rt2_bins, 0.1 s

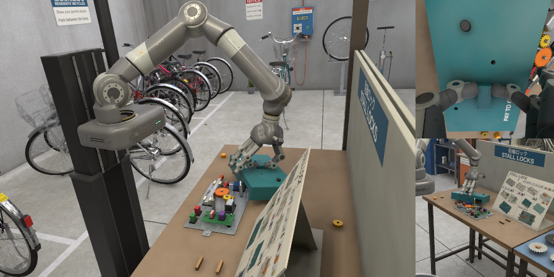R 543 167 67, -18 -15 -97, -76 -61 23, 17, tips 0 -21 157, 30 101 174, 0 19 159, -30 101 174. Base. Camera 875 -759 599, -47 80 -38, 88 47 -10

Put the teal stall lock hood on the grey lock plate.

0 128 128 129 130 126 128 251 128 128 128 128 128 128 128 128 128 128 128 128 128 128 128
